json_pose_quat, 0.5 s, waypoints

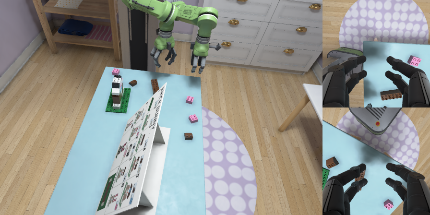R 347 262 822, -1 0 -100, -63 78 0, 42, tips 19 -29 147, 18 29 147, -18 29 146, -18 -29 146. L 335 433 822, 0 0 -100, 98 18 0, 43, tips 18 29 147, 18 -29 147, -18 -29 146, -18 29 146. Base. Camera 1235 430 1498, -65 -11 -75, -24 97 7
{"right": {"position": [0.347, 0.262, 0.822], "rotation": [0.002, 0.335, -0.942, -0.001], "gripper": 0.042, "thumb": [0.019, -0.029, 0.147], "index": [0.018, 0.029, 0.147], "middle": [-0.018, 0.029, 0.146], "ring": [-0.018, -0.029, 0.146]}, "left": {"position": [0.335, 0.433, 0.822], "rotation": [0.001, -0.638, -0.770, 0.001], "gripper": 0.043, "thumb": [0.018, 0.029, 0.147], "index": [0.018, -0.029, 0.147], "middle": [-0.018, -0.029, 0.146], "ring": [-0.018, 0.029, 0.146]}, "base": [0.000, 0.000, 0.000]}

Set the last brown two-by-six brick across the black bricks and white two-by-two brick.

{"right": {"position": [0.345, 0.262, 0.823], "rotation": [0.001, 0.335, -0.942, 0.000], "ring": [-0.018, -0.028, 0.146]}, "left": {"position": [0.333, 0.432, 0.824], "rotation": [0.000, -0.639, -0.770, 0.000]}, "base": [0.018, 0.092, -0.197]}
